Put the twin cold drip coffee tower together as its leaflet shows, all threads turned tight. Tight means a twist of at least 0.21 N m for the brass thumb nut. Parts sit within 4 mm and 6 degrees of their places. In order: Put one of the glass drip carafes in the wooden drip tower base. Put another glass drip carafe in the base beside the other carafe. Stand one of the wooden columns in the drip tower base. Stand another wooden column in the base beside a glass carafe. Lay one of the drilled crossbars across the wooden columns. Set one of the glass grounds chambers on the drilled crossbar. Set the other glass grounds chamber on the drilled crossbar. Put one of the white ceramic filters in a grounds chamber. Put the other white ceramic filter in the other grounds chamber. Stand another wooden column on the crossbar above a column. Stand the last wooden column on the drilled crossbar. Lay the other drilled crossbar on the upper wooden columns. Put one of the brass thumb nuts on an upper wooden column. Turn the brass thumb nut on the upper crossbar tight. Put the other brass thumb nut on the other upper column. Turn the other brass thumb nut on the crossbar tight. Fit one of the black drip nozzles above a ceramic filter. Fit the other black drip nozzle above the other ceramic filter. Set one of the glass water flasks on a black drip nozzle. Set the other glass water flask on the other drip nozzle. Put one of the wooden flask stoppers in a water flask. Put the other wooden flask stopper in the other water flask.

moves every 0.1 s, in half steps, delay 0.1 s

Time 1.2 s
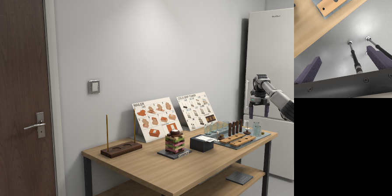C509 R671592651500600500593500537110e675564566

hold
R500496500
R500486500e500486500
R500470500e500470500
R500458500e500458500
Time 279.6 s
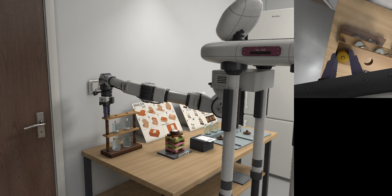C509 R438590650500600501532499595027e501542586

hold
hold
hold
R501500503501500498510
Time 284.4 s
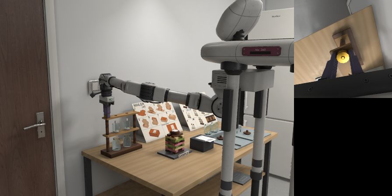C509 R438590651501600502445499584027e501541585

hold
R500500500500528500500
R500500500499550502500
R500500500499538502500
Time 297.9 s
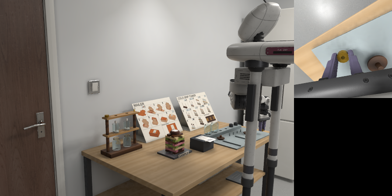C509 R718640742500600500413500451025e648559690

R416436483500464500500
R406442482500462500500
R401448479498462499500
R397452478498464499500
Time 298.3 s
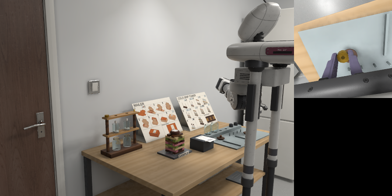C509 R700627738501600501428501430025e627547693

R395456477497464501500
R394458479499462502500
R394460479499462502500
R394464479498462499500
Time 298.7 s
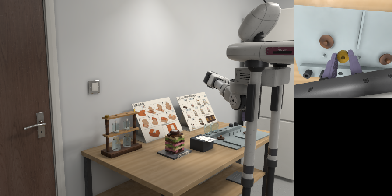C509 R678617734500600501450501414025e606536689

R394466479498462499500
R392468478498462499500e409472453
R393468476499464502500e408488450
R392470478499464502500
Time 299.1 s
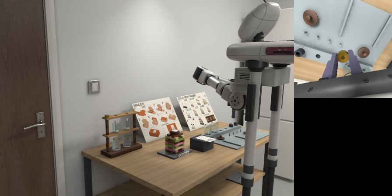C509 R656610729501600500475501403025e586528679

R394472479500464500500e418494441
R392472478498464499500e418502437
R392474478498462499500e426496433
R392474478499462502500e438482430
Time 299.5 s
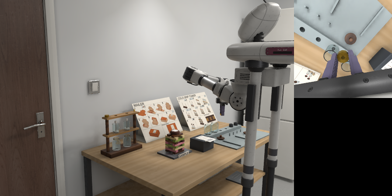C509 R633604724501600500502500400025e568527666

R395474477499464502500e437496427
R395472477500464500500e439512428
R392472480500464500500e446506426
R392472478498464499500
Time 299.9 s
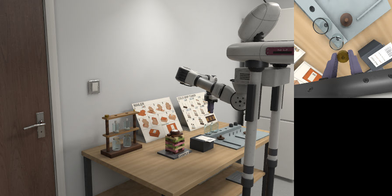C509 R610598719500600501529501404025e555526651

R392470478497462501500
R394468479499462502500
R394468479500464500500
R394468479500464500500e479492435
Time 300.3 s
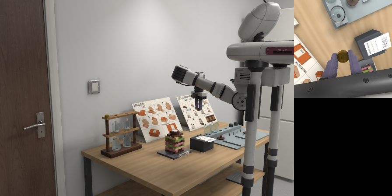C509 R588592714500600500553500415025e548523635

R394468479500464500500e474516442
R394468479500462500500e478518448
R392470478499462502500e487504452
R392470478499464502500
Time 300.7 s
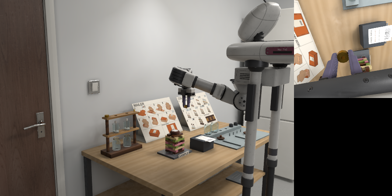C509 R565585709501600500574500433025e543525622

R394470479500464500500
R392470478500462500500
R392474478499462502500
R392476478499464502500
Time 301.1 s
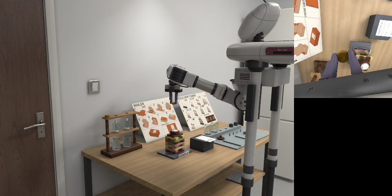C509 R542579704501600500590499456025e542523614

R392478478500464500500
R391480477500464500500
R391484477499464502500
R390488479499464502500
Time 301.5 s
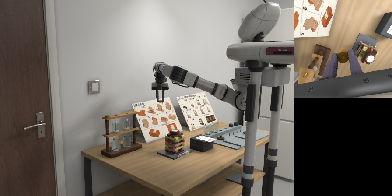C509 R519575699501600500598499481025e542522611

R390492479500462500500
R391498477500462500500
R394510479499464502500
R404518481499468502500
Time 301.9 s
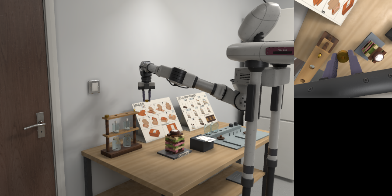C509 R496573693502600500600498508025e542524615

R432520488499476502500
R460520492499484502500
R482512497
hold
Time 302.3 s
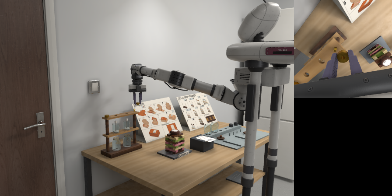C509 R484578690501600500597499525025e541529622

hold
hold
R487506499
R475514497
R474522496
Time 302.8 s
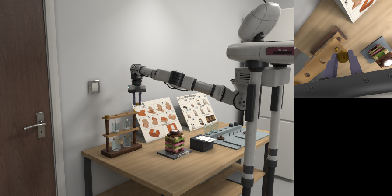C509 R483578690501600500597499524025e541530623

R480524496
R490520498502500501500
R496516499
R500512500
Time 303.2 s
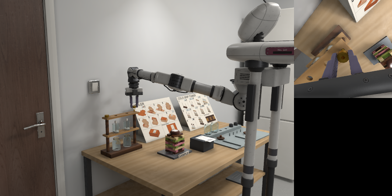C509 R478583689501600500597499524025e541534625

R500512500
R500514500
R500514500
R500514500
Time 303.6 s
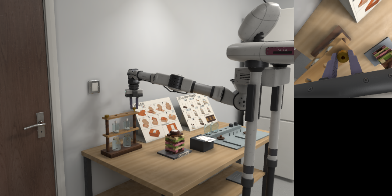C509 R478586689501600500597499524025e540535624

R500510500
R500506500
hold
hold
R499504502500544500500
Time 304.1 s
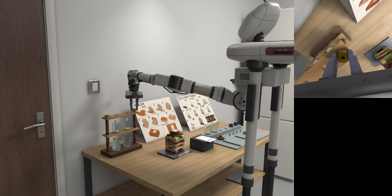C509 R478588689501600500597499524025e540535624

R499504502500588500500
R499504502500610500500
R499504502500612500500
R499504502500612500500
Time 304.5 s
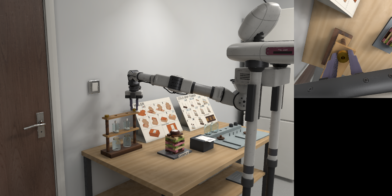C509 R478588689501600500597499475025e540536624

R497504501500612500500
R497504501500612500500
R497504501500610500500
R497504501500610500500
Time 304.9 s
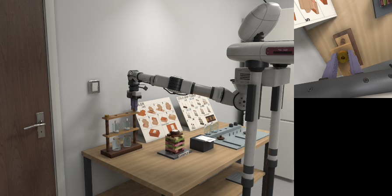C509 R479588689501600500549499413025e540537624

R497504501501612498500
R497502501501612498500
R497502501502612501500
R499502502502612501500
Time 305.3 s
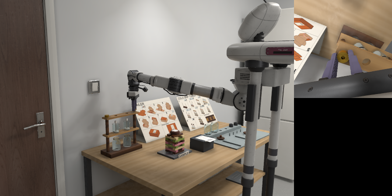C509 R479588689502600500472500404025e540538624

R499502502502612501500
R499502504503610499500
R499502502503610499500
R499502502502612501500
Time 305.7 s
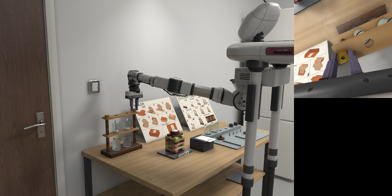C509 R478588689501600500411501454025e539539623

R499502502500612500500
R499502502501610498500
R499502502501610498500
R499502502500612500500
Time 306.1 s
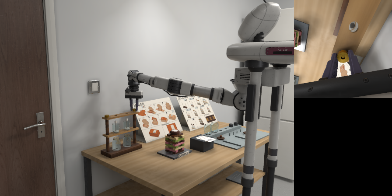C509 R478588689501600500405501532025e539540623

R499502502500612500500
R499502502501610498500
R499502502501610498500
R499502502502610501500
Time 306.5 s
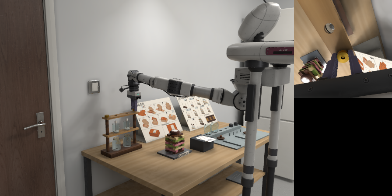C509 R478588689501600500457501590025e539540624

R499500502502610501500
R499500502500610500500
R499500502500604500500
R499500502500566500500
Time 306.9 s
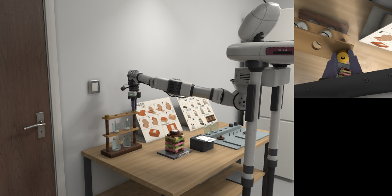C509 R478588689501600500535500594025e539541624

hold
R499500502501504498500
hold
hold
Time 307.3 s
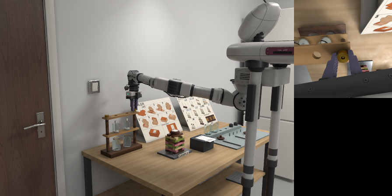C509 R478588689501600500561499579025e539541624

R499500502502500501510
R499500502502500501509
hold
hold
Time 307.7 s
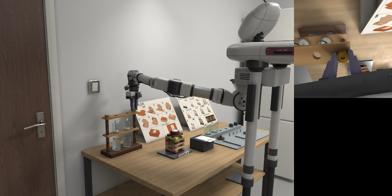C509 R478588689501600500562499579025e539541624

hold
hold
R501500498500492500500
R501500498500454500500
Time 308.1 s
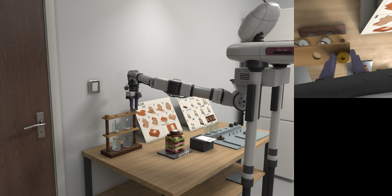C509 R478588689501600500561499579034e539541624

R500500500500412500500
R500500500500390500500
R500500500498388499500
R498500499498388499500
